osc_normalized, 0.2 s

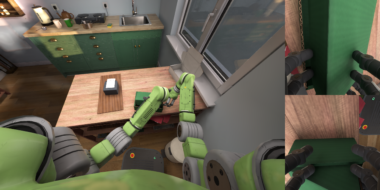R 519 -143 869, -7 34 -94, -100 -4 6, 60, tips 19 -38 146, 18 38 147, -18 38 147, -18 -39 147. L 496 -56 893, 39 1 -92, 92 3 39, 60, tips 18 38 146, 18 -38 147, -18 -39 147, -18 38 147. Base. Camera 100 6 1533, 57 5 -82, 9 -100 0

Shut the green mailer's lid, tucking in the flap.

[0.000, 0.000, 0.000, 0.000, 0.000, 0.000, 0.05, 0.000, 0.000, 0.000, 0.000, 0.000, 0.000, 0.000, 0.000, 0.000, 0.000, 0.000, 0.000, -0.006, 0.000, -0.015, 0.001, 0.006, -0.010, 0.08, 0.000, 0.000, 0.000, 0.000, 0.000, 0.000, 0.000, 0.006, -0.002, 0.000, 0.000, 0.000, 0.000, 0.000, 0.000]
